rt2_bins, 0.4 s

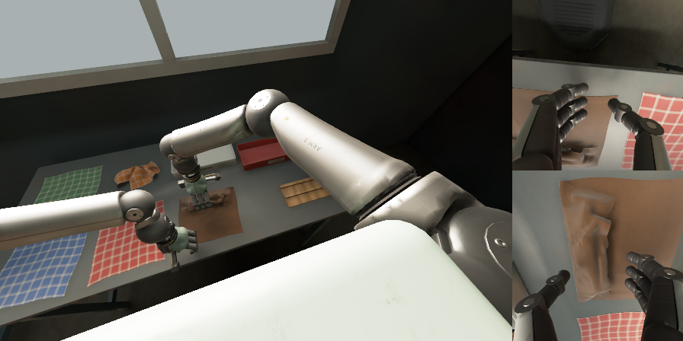R 518 88 887, -3 0 -100, -100 1 3, 84, tips 0 -52 145, 23 50 147, 0 50 147, -23 50 147. L 340 186 866, 0 0 -100, 0 100 0, 30, tips 0 25 145, 23 -23 147, 0 -23 147, -23 -22 147. Base. Head -18 54. Camera 125 -20 1545, 56 -18 -81, -31 -95 0

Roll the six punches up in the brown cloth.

0 111 113 131 127 126 91 137 128 135 128 128 117 128 128 117 128 128 117 128 128 128 128 128 128 128 194 128 128 128 128 128 128 128 128 128 128 128 128 128 128 128 128 128
